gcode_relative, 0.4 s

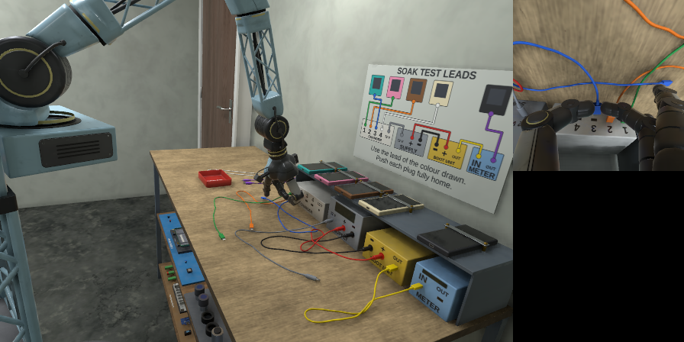R 699 -236 53, 35 -9 -93, 30 95 2, 8, tips 0 -18 158, 30 100 174, 0 13 161, -30 95 176. Base. Camera -139 -821 489, 71 63 -32, 68 -73 7

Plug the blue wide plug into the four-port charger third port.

G91 G1 X17.1 Y-7.4 Z-9.1 A0.0 B0.0 C0.0 S0.0
M100 (thumb) 0.0 -4.8 2.7
M100 (index) 0.0 -3.7 1.4
M100 (middle) 0.0 9.6 7.3
M100 (ring) 0.0 -1.9 1.1
